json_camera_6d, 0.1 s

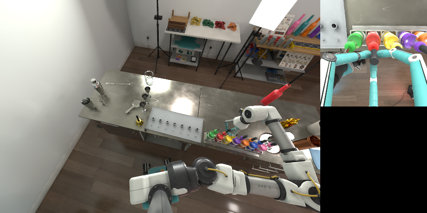R 504 179 903, 2 49 87, 71 61 -36, 12, tips 0 -12 199, 11 7 199, -10 6 199. Base. Camera 1145, -1 -50 -87
{"arm": {"position": [0.504, 0.179, 0.903], "rotation": [0.706, -0.625, 0.333, 0.708, 0.608, -0.360], "gripper": 0.012, "thumb": [0.000, -0.012, 0.199], "index": [0.011, 0.007, 0.199], "middle": [-0.010, 0.006, 0.199]}, "base": [0.000, 0.000, 0.000]}

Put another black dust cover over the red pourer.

{"arm": {"position": [0.505, 0.191, 0.924], "rotation": [0.706, -0.625, 0.333, 0.708, 0.608, -0.359], "gripper": 0.000, "thumb": [0.001, -0.004, 0.196], "index": [-0.004, -0.002, 0.192], "middle": [0.002, 0.000, 0.194]}, "base": [0.000, 0.000, 0.000]}
